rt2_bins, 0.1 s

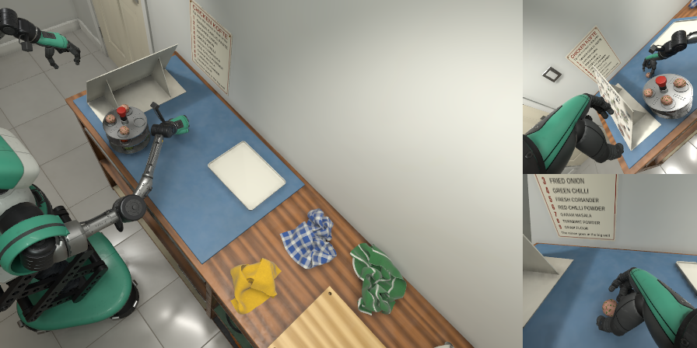R 727 81 67, 9 57 -82, 99 -16 0, 34, tips 15 13 124, 15 80 125, 6 44 75, -10 40 67, -22 39 60. L 453 350 349, 1 0 -100, -98 17 -1, 56, tips 15 -11 124, 24 -83 125, 7 -82 125, -10 -40 66, -22 -39 60. Base. Camera 226 -820 1354, 42 31 -85, 74 -65 13

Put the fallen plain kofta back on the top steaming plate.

0 130 127 123 129 128 128 166 128 128 128 128 128 128 128 128 128 128 128 128 128 128 128 128 128 128 128 128 128 106 128 128 128 128 128 128 128 128 128 128 128 128 128 128 128 128 128 128
